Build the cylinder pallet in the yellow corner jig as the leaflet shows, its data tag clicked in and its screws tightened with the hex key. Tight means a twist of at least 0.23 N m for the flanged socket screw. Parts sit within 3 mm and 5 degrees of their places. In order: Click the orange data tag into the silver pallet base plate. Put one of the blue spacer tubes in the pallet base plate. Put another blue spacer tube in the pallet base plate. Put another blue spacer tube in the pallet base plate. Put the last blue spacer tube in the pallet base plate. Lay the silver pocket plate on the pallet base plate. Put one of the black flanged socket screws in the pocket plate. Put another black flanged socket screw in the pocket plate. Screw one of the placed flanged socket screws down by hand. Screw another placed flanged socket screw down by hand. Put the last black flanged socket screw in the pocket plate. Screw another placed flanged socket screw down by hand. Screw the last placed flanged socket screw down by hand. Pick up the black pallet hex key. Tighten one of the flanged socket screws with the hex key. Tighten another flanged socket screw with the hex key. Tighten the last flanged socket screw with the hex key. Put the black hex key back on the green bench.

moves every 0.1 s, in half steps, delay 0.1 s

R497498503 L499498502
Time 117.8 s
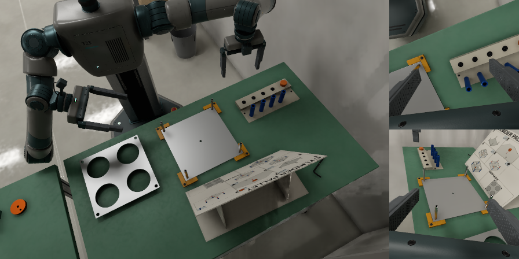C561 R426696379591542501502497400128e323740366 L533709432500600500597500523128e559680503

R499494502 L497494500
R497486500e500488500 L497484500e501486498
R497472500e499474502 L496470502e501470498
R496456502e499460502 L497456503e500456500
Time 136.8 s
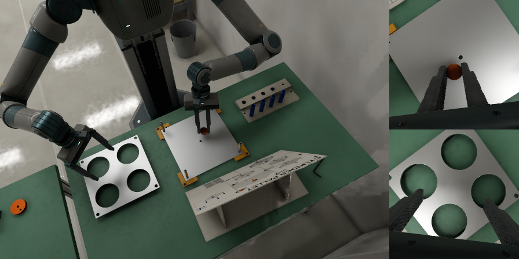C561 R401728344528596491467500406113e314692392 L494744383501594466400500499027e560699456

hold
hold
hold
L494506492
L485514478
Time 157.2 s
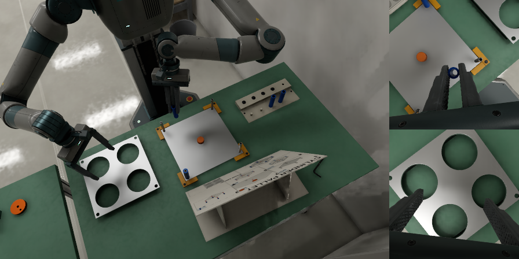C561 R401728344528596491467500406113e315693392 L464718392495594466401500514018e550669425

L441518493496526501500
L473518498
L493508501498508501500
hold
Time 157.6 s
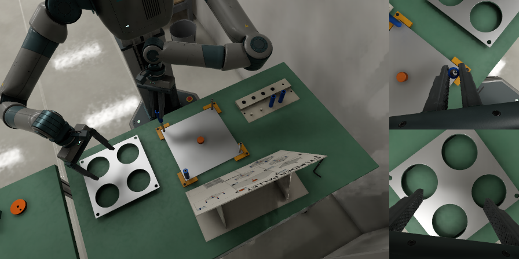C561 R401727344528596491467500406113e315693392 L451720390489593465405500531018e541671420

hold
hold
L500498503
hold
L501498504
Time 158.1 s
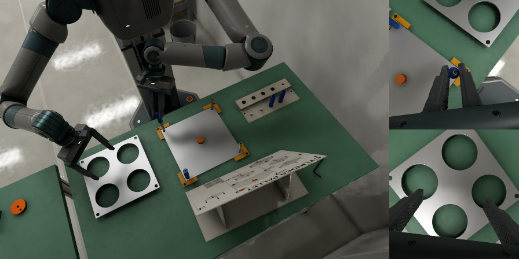C561 R401727344528595491467500406113e315693392 L450721390488593465405500532018e542671420

hold
hold
L502498503
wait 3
L501500502
L501504502
L502506503
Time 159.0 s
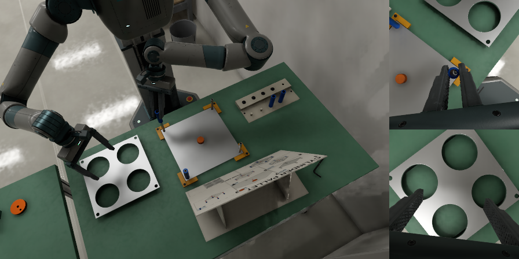C561 R401727344528595491467500406113e315693392 L451721390488593465405500532018e542671420

L501508504
L501510504
L500512503
hold
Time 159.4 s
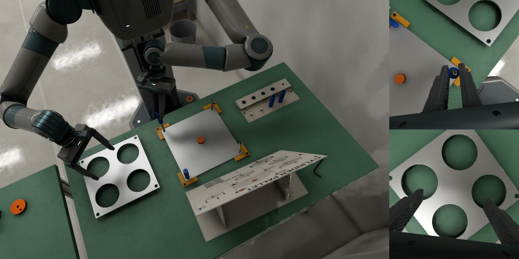C561 R401727344528595491467500406113e315693392 L451722390488593465405500532018e542672421

hold
hold
hold
L502512503
L502530503
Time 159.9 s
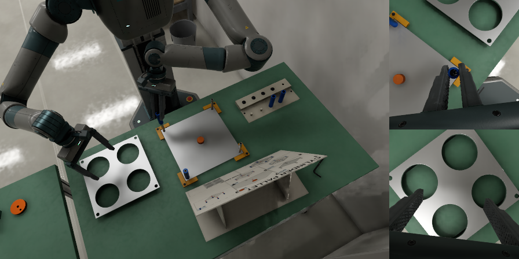C561 R401727344528595491467500406113e315693392 L451724390488593465405500532018e542673421

L502552503
L501566502498500501500
L500566503
L500558503
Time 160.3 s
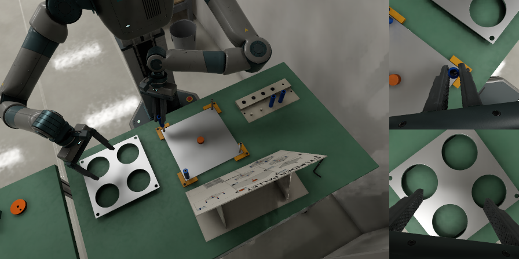C561 R401727344528595491467500406113e315693392 L451730390488593465405500532018e542678424

L501544504
L502530503
L501518504
L501506502
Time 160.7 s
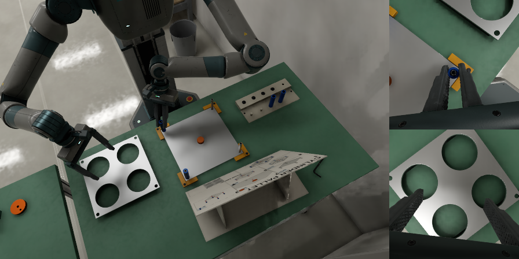C561 R401727344528595491467500406113e315693392 L451741390488593464405500532018e542684427

hold
hold
L501498502500500500520
hold
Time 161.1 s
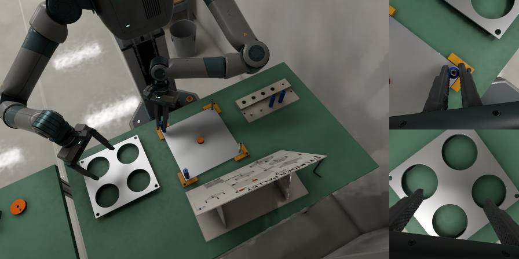C561 R401727344528595491467500406113e315693392 L451742390488593464405500532018e542684427

hold
hold
L502488506
L504470512e504480492
L512442521500496500500e511466489
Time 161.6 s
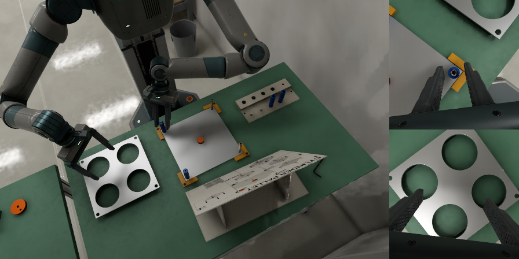C561 R401727344528595491467500406113e315693392 L451741390488593464405500532038e543684427

L528414532503488500500e519452488
L559414540503480500500
L602438542504472499500
L637470545504466499500
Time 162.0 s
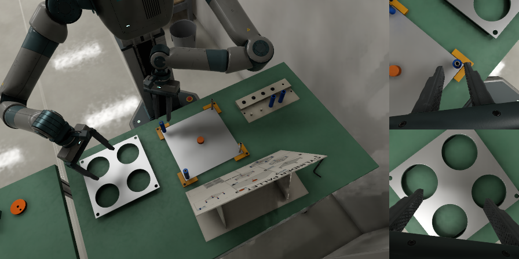C561 R401727344528595491467500406113e315692392 L455729394489593464403499526038e546677426

L657488544506462501500e616482595
L663496545504462499500e616480608
L660498542504462499500e610476617
L659500543503462498500e602476626
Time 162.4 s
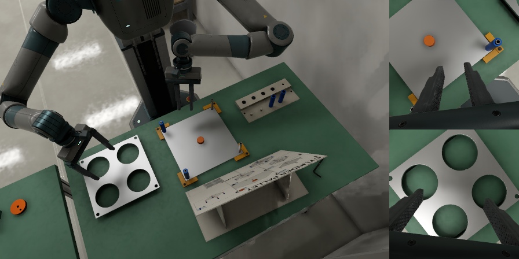C561 R402727344528595491467500406113e315693392 L481725401497594465400498505038e565674441

L659500543503462498500e594474635
L660500542503462498500e586470641
L660500542500462497500e576462644
L660498542500462497500
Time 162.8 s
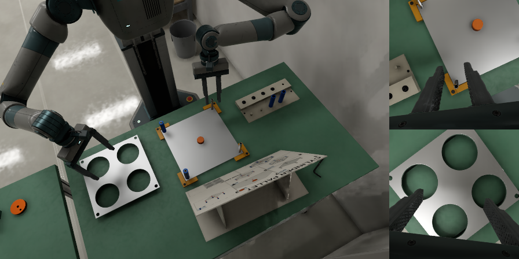C561 R401727344528595491467500406113e314693392 L509725408505594468402499482038e582670465

L660498542499462498500
L659498543498462497500
L659498543498462497500
L652504538498462497500e520464622
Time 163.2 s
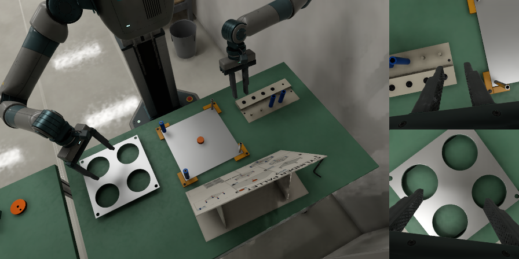C561 R402727344528595491467500406113e314693392 L537725415513594469409500460038e593663491

L642512531495462497500e510468599
L611526522495466497500
L574536510495472497500
L540532499498480497500
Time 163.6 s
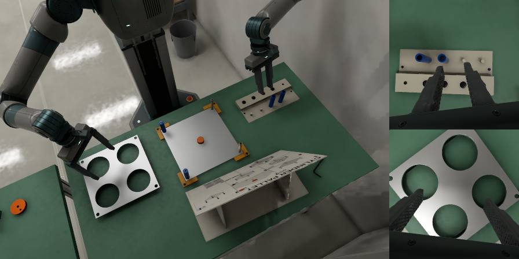C561 R402727345528595490467500406113e315692392 L560727421520594471419500442038e595657511

L516520498
hold
hold
hold
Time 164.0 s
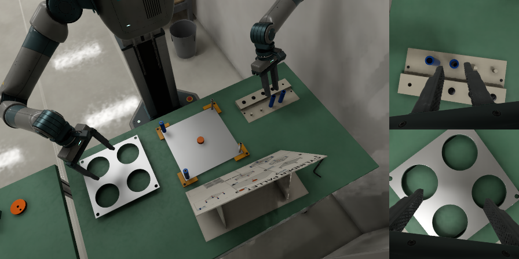C561 R402727344528596491467500406113e315692392 L567732421525593472426500433038e595659511

hold
hold
hold
L499498498
hold
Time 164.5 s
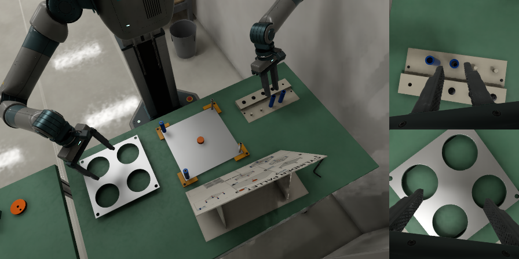C561 R402727344528596491467500406113e315692392 L567732421525593472426500433038e595659511

hold
hold
L502508499
L505522496
L508538491
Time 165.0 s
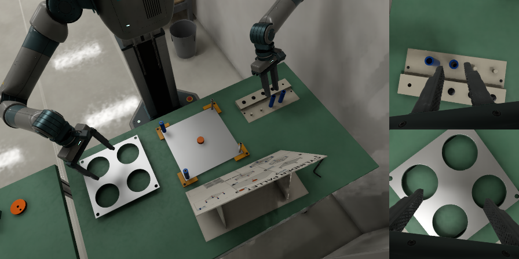C561 R402727344528596491467500406113e315692392 L567732420525593472426500433038e595659511

L511546489
L510542487
L508532491
L505518496
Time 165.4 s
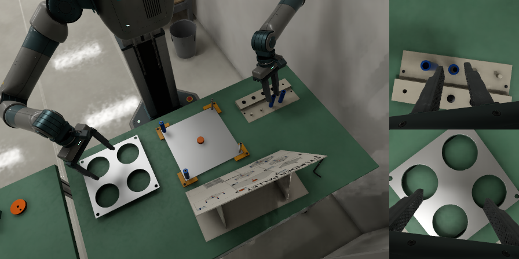C561 R402727344528596491467500406113e315692392 L569740418525593473426500433038e594662509

hold
hold
hold
L498498501500500500462
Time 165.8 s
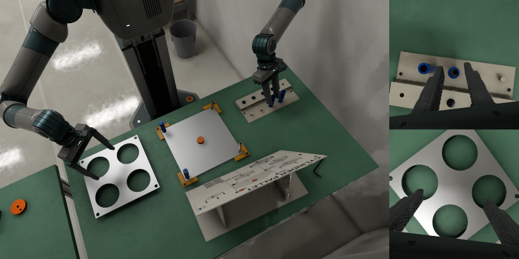C561 R402727344528596491467500406113e315692392 L570742417525593472426500433038e594663509

hold
hold
L500498503
hold
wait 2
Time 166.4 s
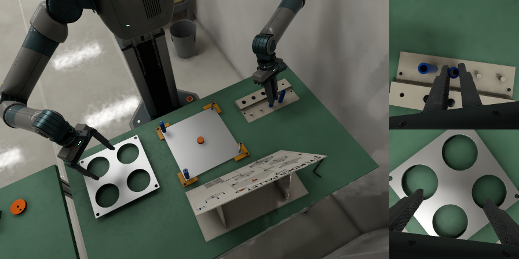C561 R402727344528596491467500406113e315692392 L570742418525593472426500433018e594663509

L498480501
L498458501
L498424501e508466501
L491400502500504500500e510456500
L460390501504518502500
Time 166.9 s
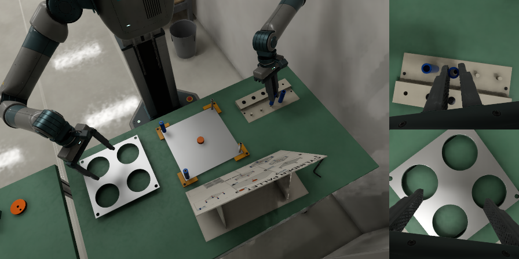C561 R402727344528596491467500406113e315692392 L570738417525593472426500433018e594661510

L423398500510540503500
L384430498514566504500
L357464496515586503500
L342488497514598504500e496502427
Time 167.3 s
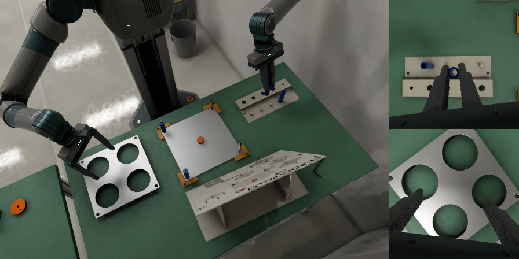C561 R402727345528596490467500406113e315693392 L562720417520594472417501445018e595654506

L338498498509602505500
L336498499503604508500
L336500499499604508500
L346498499495604509500
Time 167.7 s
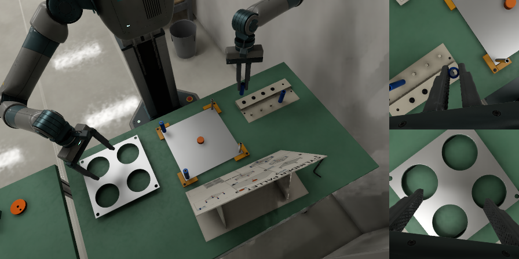C561 R402727344528596491467500406113e315693392 L531717416499596473400501508018e594656493

L365500500490600510500e483514440
L402510501487588510500e488514469
L436518502486568508500e494514492
L467518503489542506500
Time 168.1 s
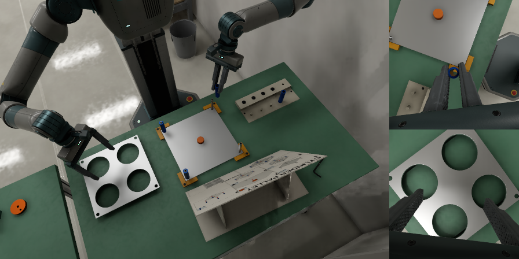C561 R402727344528596491467500406113e315692392 L509717416481595475419499558018e591658481

hold
hold
hold
hold
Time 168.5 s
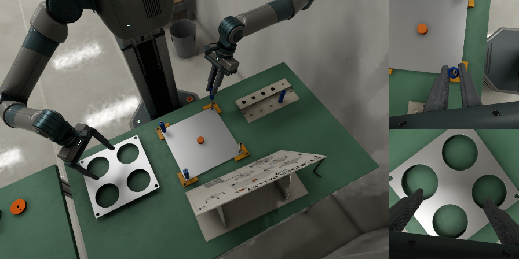C561 R402727344528596491467500406113e315692392 L503720416471593476436500577018e591660482

L500504503
L501506504
L501510504
L500510503
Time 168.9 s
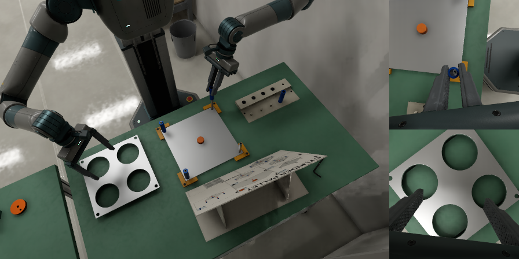C561 R402727344528596491467500406113e315692392 L503721416472593476436500577018e591661482

L500512503
L498510501
hold
L500502503
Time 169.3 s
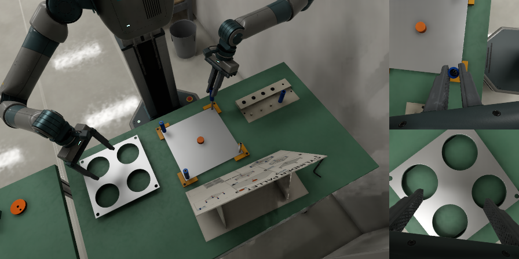C561 R402727344528596491467500406113e315692392 L503723416472593476436500576018e591662483

hold
hold
hold
L500512500
L500530500
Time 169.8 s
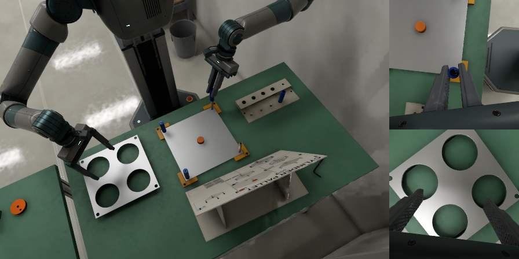C561 R402727344528596491467500406113e315692392 L503723416472593476436500577018e591662483

L501552502
L500566503
L500568503500500500500
L500560503
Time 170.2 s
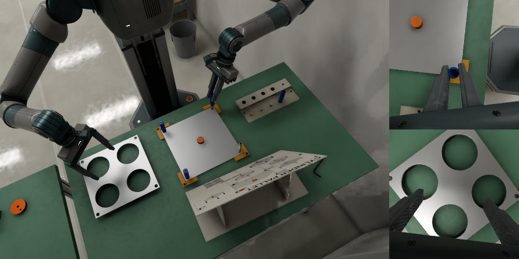C561 R402727344528596491467500406113e315692392 L503733416471593476436500577018e590667484

L501544502
L500530503
L500516503
hold
